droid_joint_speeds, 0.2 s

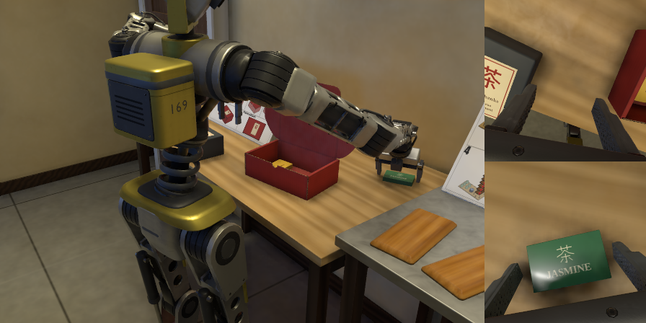R joints 53 29 -59 45 61 -45 -1, 647 -293 823, 48 10 -87, 21 -98 0, 110. L joints 97 50 -113 105 90 -72 51, 431 229 958, 0 0 -100, -6 -100 0, 68. Torso joints 485. Base. Camera -639 -742 1461, 69 59 -42, 65 -76 -1

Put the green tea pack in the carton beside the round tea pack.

[-0.01, -0.03, 0.00, -0.06, 0.00, 0.03, -0.03, 0.00, 0.00, 0.00, 0.00, 0.00, 0.00, 0.00, 0.00, 0.38, 0.000, 0.000, 0.000, 0.00]
